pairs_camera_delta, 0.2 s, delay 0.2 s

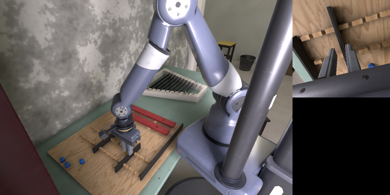R -76 215 692, 3 85 53, -80 -30 52, 20. Base. Camera 615, -3 -85 -53

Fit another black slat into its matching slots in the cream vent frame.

position x=+0 y=+7 z=+5 rotation rx=+0.0 ry=+0.0 rz=+0.0
